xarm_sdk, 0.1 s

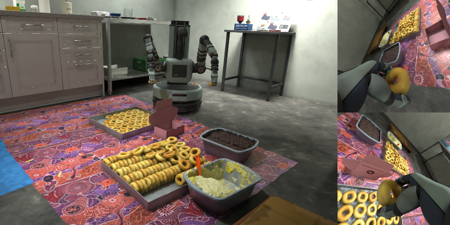R 506 -259 378, 0 0 -100, 100 8 0, 61, tips 13 2 105, 18 76 106, 3 76 105, -10 72 102. L 504 256 377, 1 0 -100, -100 9 -1, 60, tips 12 -3 104, 18 -76 105, 3 -76 105, -11 -70 102. Base. Camera 2691 -242 834, -95 6 -31, 5 100 4
right.set_servo_cartesian([506.1, -258.9, 377.8, 180.0, 0.1, 94.7])
right.set_gripper_position(641)
right.move_thumb(12.7, 2.3, 105.2)
right.move_index(17.6, 75.6, 105.6)
right.move_middle(3.4, 75.7, 105.3)
right.move_ring(-10.4, 71.7, 102.4)
left.set_servo_cartesian([504.0, 256.2, 377.1, -179.7, -0.1, -95.4])
left.set_gripper_position(637)
left.move_thumb(12.3, -2.6, 104.2)
left.move_index(18.1, -75.7, 105.3)
left.move_middle(3.3, -75.6, 105.4)
left.move_ring(-10.5, -70.3, 101.8)
base.move(0.0, 0.0, 0.0)

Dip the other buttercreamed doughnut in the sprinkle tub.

right.set_servo_cartesian([506.1, -258.9, 377.8, 180.1, 0.1, 94.7])
right.set_gripper_position(605)
right.move_thumb(12.7, 4.6, 105.4)
right.move_index(17.6, 74.7, 105.9)
right.move_middle(3.4, 74.7, 105.2)
right.move_ring(-10.5, 72.4, 102.4)
left.set_servo_cartesian([504.0, 256.2, 377.3, -179.7, -0.1, -95.4])
left.set_gripper_position(603)
left.move_thumb(12.4, -4.3, 104.3)
left.move_index(18.1, -73.8, 105.4)
left.move_middle(3.3, -75.1, 105.4)
left.move_ring(-10.5, -70.1, 101.8)
base.move(40.9, 48.5, -1.5)
